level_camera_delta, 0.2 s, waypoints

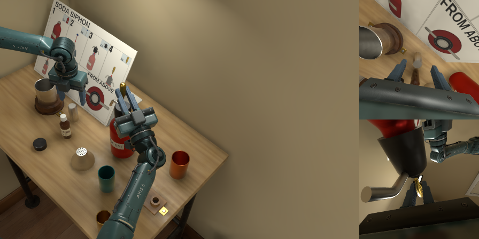R -76 673 657, -46 -36 81, -87 0 -49, 16. L -260 848 777, 2 100 0, 97 -1 -22, 63. Base. Camera 1792, 10 76 65, 99 -13 0

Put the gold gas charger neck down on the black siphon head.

R500505499500500500492 L500500500
